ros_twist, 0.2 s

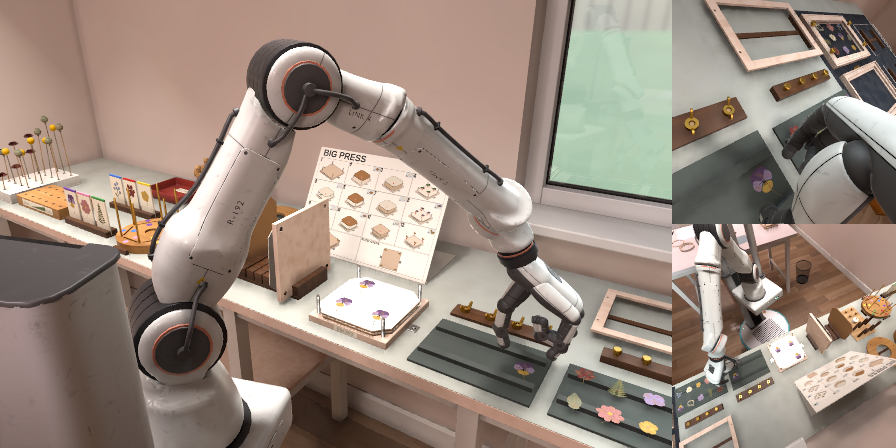R 425 -486 62, -5 18 -98, 15 -97 -19, 43, tips 22 23 173, 22 113 177, 9 62 105, -14 57 93, -30 55 84. Base. Camera -453 -385 664, 88 27 -39, 28 -96 -2

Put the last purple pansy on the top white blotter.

twist: {linear: {x: -0.002, y: 0.001, z: -0.029}, angular: {x: -0.29, y: 0.00, z: -0.47}}
gripper: {position: 0.032}
thumb: {thumb_x: 0.003, thumb_y: 0.014, thumb_z: -0.033}
index: {index_x: 0.008, index_y: -0.042, index_z: -0.069}
middle: {middle_x: 0.000, middle_y: 0.000, middle_z: 0.000}
ring: {ring_x: 0.000, ring_y: 0.000, ring_z: 0.000}
little: {little_x: 0.000, little_y: 0.000, little_z: 0.000}
cmd_vel: {linear: {x: 0.000, y: 0.000}, angular: {z: 0.00}}
